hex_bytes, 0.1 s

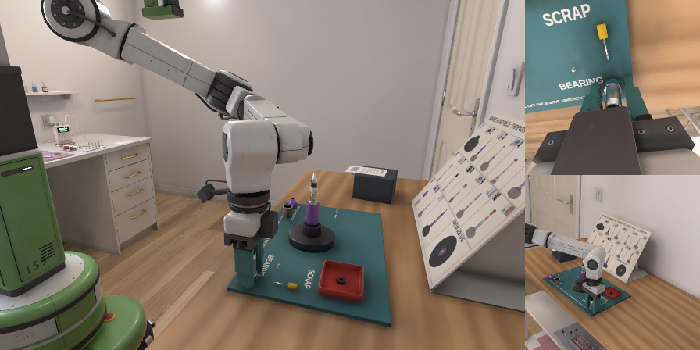R -23 316 454, 0 100 0, -32 0 -95, 37. Base. Camera 340, 0 29 96, 100 0 0

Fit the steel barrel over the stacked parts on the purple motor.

8037FF7FB800800800FFF800800800
